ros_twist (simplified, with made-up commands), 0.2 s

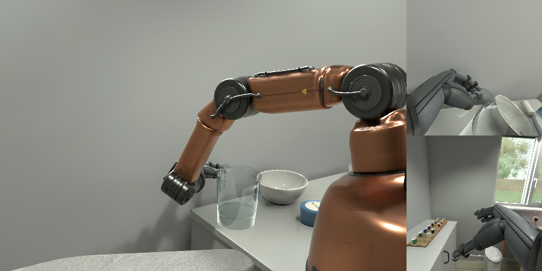R 479 72 1178, 49 66 -57, 87 -34 35, 81, tips 13 -10 103, 18 89 104, 3 90 105, -11 90 102. L 25 687 920, 98 -7 -17, -6 -100 5, 3, tips 12 -33 102, 19 -48 104, 4 -50 104, -10 -51 102. Camera -982 -736 1632, 52 79 -33, 84 -54 4

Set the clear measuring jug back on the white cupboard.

right_twist: {linear: {x: 0.000, y: 0.000, z: 0.000}, angular: {x: 0.00, y: 0.00, z: 0.00}}
right_gripper: {position: 0.081}
right_thumb: {thumb_x: 0.000, thumb_y: 0.000, thumb_z: 0.000}
right_index: {index_x: 0.000, index_y: 0.000, index_z: 0.000}
right_middle: {middle_x: 0.000, middle_y: 0.000, middle_z: 0.000}
right_ring: {ring_x: 0.000, ring_y: 0.000, ring_z: 0.000}
left_twist: {linear: {x: -0.001, y: -0.025, z: 0.060}, angular: {x: -0.15, y: 0.00, z: 0.00}}
left_gripper: {position: 0.000}
left_thumb: {thumb_x: 0.007, thumb_y: -0.008, thumb_z: -0.005}
left_index: {index_x: 0.000, index_y: 0.000, index_z: 0.000}
left_middle: {middle_x: 0.000, middle_y: 0.000, middle_z: 0.000}
left_ring: {ring_x: 0.000, ring_y: 0.000, ring_z: 0.000}
